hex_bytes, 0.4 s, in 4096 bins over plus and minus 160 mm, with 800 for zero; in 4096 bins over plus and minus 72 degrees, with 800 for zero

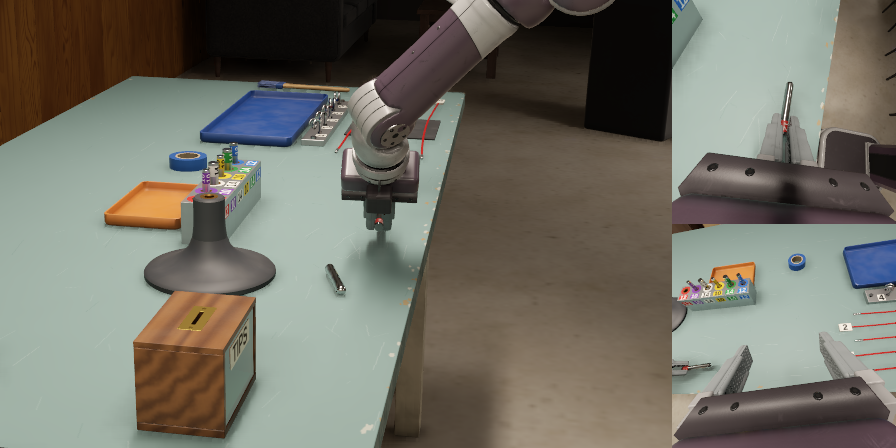R 109 318 1645, -71 70 4, 5 0 100, 94. L 66 439 1369, 3 77 64, 100 1 -6, 11. Camera 1296, 1 31 95, 100 -2 0

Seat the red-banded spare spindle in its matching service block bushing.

8008008008008008000009686F36879819EA650FF3
